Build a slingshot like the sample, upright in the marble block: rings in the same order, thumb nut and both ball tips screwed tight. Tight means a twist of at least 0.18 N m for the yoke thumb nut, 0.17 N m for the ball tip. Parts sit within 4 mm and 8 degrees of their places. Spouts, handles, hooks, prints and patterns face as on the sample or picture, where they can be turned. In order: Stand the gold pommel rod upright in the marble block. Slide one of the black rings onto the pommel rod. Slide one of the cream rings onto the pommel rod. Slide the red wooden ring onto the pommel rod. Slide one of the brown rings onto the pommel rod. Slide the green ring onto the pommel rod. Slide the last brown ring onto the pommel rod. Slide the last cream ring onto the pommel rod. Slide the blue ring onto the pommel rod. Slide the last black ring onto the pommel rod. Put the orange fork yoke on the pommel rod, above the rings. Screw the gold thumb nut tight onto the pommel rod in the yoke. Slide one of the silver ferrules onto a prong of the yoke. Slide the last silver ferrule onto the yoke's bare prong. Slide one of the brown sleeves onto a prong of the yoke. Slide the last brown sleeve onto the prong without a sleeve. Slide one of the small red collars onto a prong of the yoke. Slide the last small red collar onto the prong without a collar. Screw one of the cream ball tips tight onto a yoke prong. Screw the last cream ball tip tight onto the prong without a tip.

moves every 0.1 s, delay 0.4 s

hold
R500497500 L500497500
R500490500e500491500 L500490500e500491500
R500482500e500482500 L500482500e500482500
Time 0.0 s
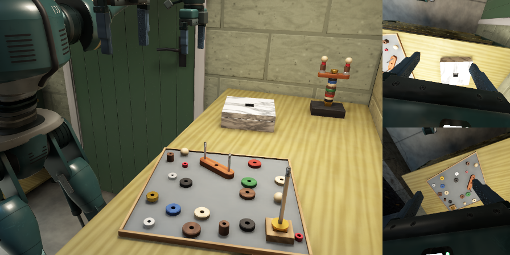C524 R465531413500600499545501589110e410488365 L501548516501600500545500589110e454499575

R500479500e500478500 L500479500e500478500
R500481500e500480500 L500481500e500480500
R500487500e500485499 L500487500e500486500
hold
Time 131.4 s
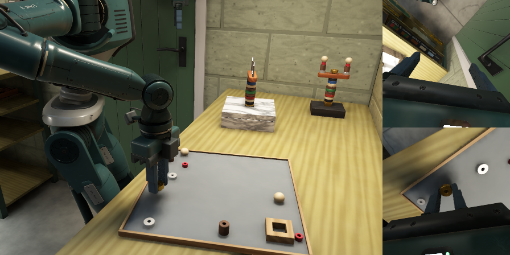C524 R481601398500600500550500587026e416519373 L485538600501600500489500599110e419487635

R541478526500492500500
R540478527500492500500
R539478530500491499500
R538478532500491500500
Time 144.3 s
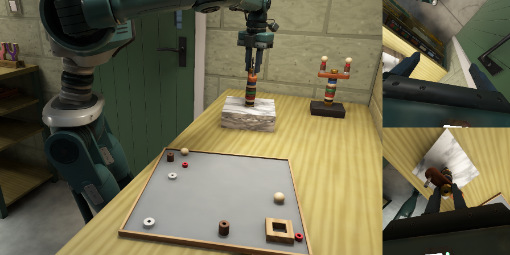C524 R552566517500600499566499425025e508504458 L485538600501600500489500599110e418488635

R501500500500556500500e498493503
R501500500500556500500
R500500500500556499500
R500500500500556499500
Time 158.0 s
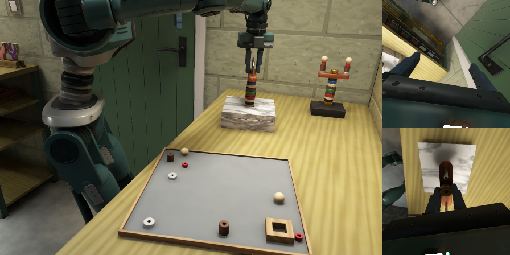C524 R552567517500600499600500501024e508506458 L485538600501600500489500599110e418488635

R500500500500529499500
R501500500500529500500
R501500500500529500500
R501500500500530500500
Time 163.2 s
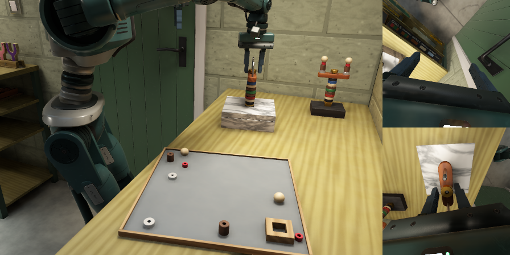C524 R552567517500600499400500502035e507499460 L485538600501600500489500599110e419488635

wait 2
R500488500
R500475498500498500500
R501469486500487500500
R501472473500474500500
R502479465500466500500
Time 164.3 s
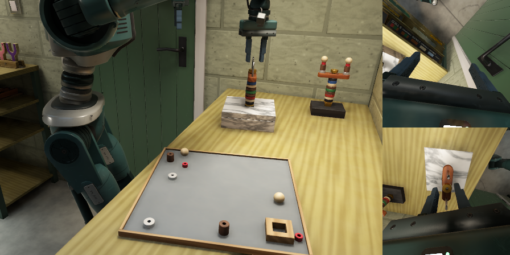C524 R552556511500600499401500483035e506493454 L485538600501600500489500599110e418488635

R499500462500461500500
R497501463500461500500e492501467
R495502465500462499500
R494503466499462499500
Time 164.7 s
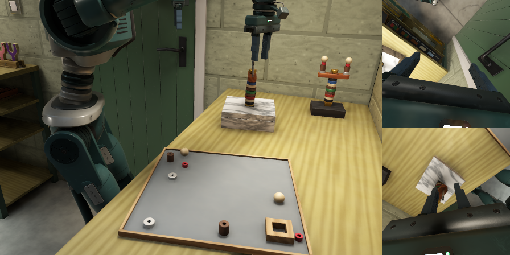C524 R552552494500600499426499433035e504491438 L485538600501600500489500599110e418488635

R492505466499461499500
R490507467500461499500
R489507469501461498500
R488508469501461498500
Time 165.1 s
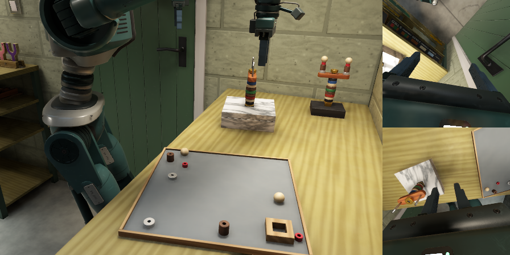C524 R551552479501600500475500403035e501492423 L485538600501600500489500599110e418488635

R486510470501461498500e481509469
R485511471501461498500e479509470
R483512473502462498500e478512471
R481514473502461499500e476512472
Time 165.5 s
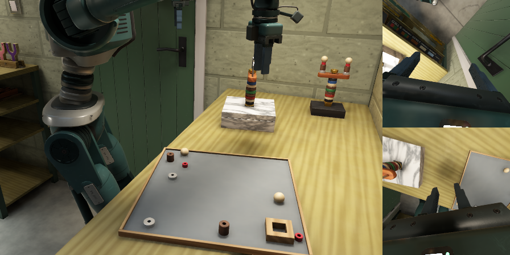C524 R546555464503600501532500405035e495496409 L486538600501600500489500599110e418488635

R480514474503461499500
R479515475504461499500
R477517476505462499500
R475519477505462500500
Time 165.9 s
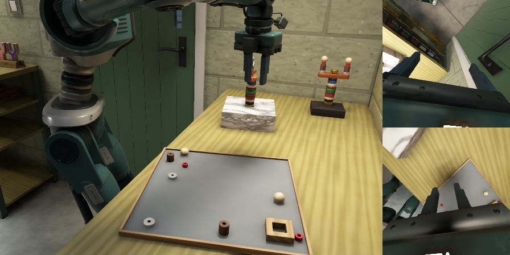C524 R539560452504600505579500438035e486501395 L485538600501600500489500599110e418488635

R474519478505461500500
R472520479506461501500
R471522480506461503500
R469523481506461504500
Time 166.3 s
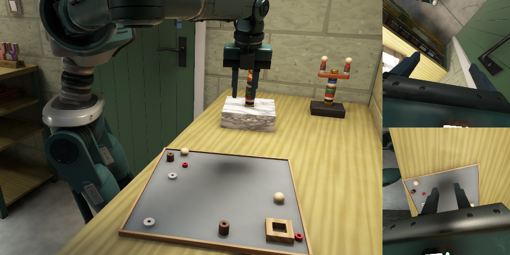C524 R530566441501599513600500492035e474507384 L485538600501600500489500599110e418488635

R468524481506461505500
R466525482505461506500e492505497
R465526483505461507500e495503498
R464528484504461509500e500505499
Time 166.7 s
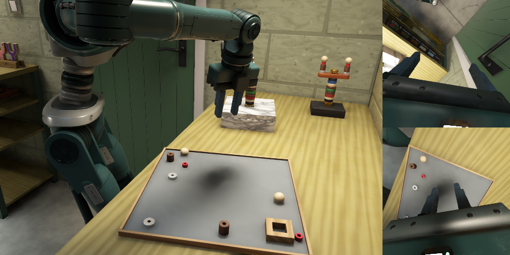C524 R518575432489598519588500547035e464513378 L485538600501600500489500599110e418488635

R464530484503462510500e505506501
R466532485502463510500e509505504
R470532486501468509500
R480527491500478506500
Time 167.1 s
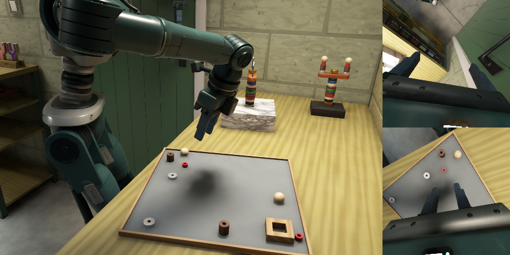C524 R503586425470594516547500588035e459516376 L485538600501600500489500599110e419487635

R490521495500488503500
R497511498
R499504499500499501500
hold
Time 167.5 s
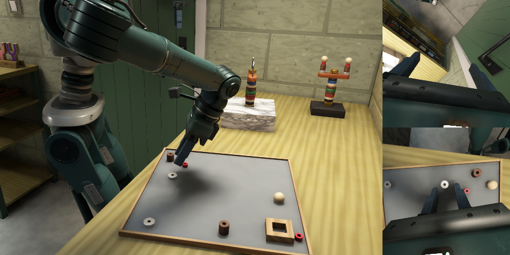C524 R488599418453588498496500600035e462518377 L485538600501600500489500599110e419487635

hold
R500503501499501499500
R500506501
R500507501
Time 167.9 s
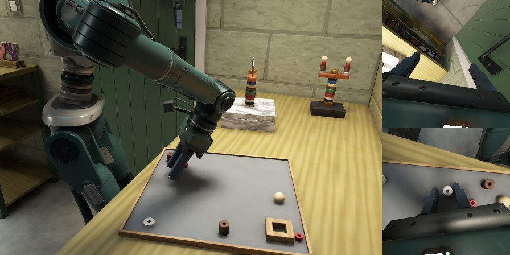C524 R486605417450586493485500599035e465520379 L485538600501600500489500599110e419487635

R500505500
R500503500
hold
hold
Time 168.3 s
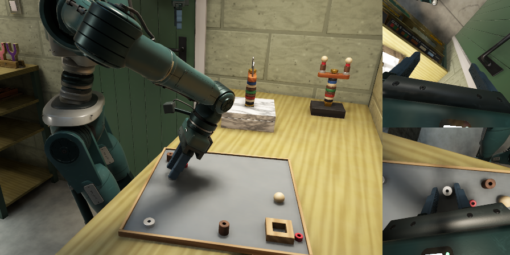C524 R486606417451587492485500599035e465520379 L485538600501600500489500599110e419487635

hold
R500500500500500500465
hold
hold
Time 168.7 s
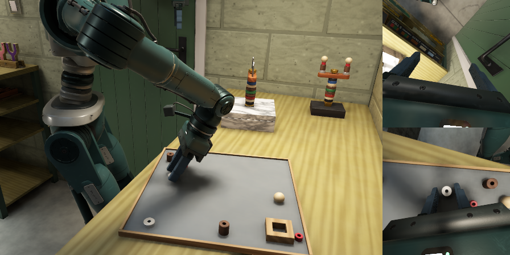C524 R486608417450587492485501599035e466520379 L485538600501600500489500599110e419487635

hold
hold
hold
R501494502
R502484505500501500500
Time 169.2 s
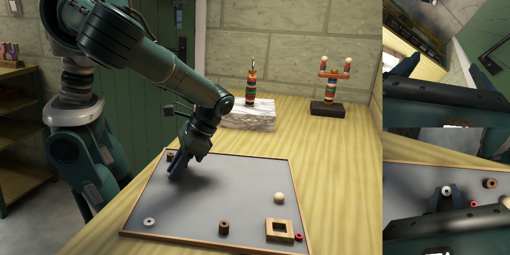C524 R486608417450587492485501599021e466520379 L485538600501600500489500599110e419487635

R505475514500504500500
R509469525500507500500
R513468534500509500500
R515470539500510501500e522491511
R516472542500511501500e524489515
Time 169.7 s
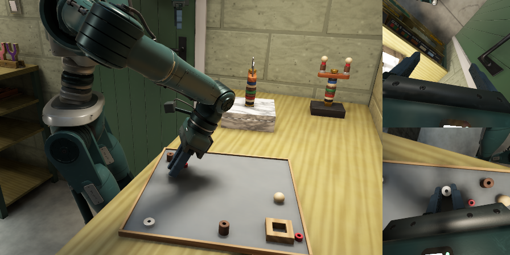C524 R486605418451587492486501599021e466520379 L486538600501600500489500599110e419487635

R518473543500512500500e524490516
R518475542501512500500e522492516
R519476542501512500500e523491519
R520476543500512500500
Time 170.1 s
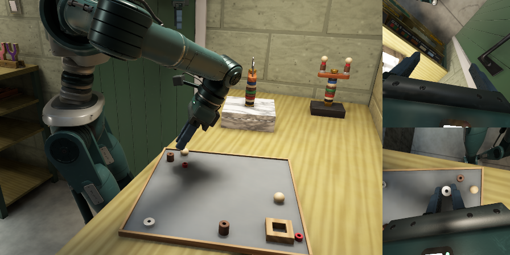C524 R491592431450587498498501600021e471517382 L485538600501600500489500599110e419487635

R521477543500512500500
R522478542501512500500
R523478542501513499500
R524479542500513499500
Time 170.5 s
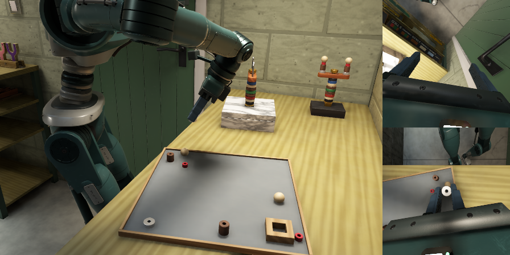C524 R499581449451587507516501599021e482513389 L485538600501600500489500599110e419487635

R526481541500512500500e520490530
R527482541501512500500e519489532
R528483541501513500500
R529483541500513499500
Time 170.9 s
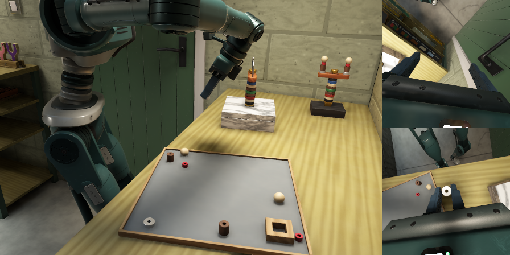C524 R509571468453587516534501594021e492509400 L485538600501600500489500599110e419488635

R530485539500513499500
R531485539500513500500
R532487539500513500500
R533489539500513499500
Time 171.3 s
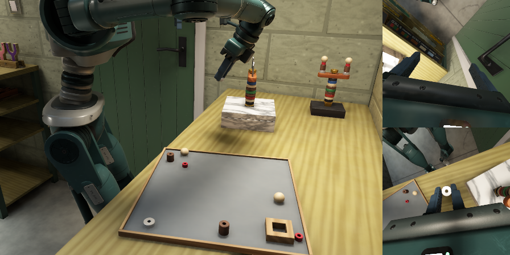C524 R521563486457587525551501586021e500505413 L485538600501600500489500599110e419488635

R535489539501513499500
R535491536501512499500
R534493534500512499500
R527496528500510500500
